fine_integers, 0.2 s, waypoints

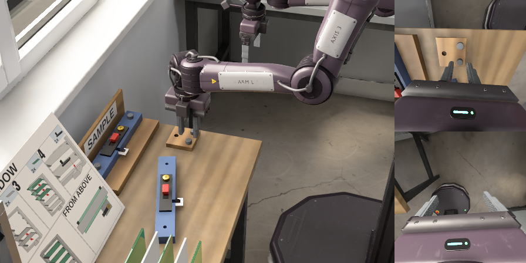R 412 -164 111, 0 0 -100, 0 -100 0, 110. L 475 199 54, 0 1 -100, -100 -1 0, 32. Base. Camera -10 1339 1027, 29 -73 -62, -93 -36 -2
41200,-16423,11050,31416,2,-33,11000,47539,19923,5407,-22292,22133,109,3164,0,0,0

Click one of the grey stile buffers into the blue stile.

41171,-16383,11068,31423,1,-41,11000,47533,19999,5022,-22289,22145,56,3164,3,-5,-2
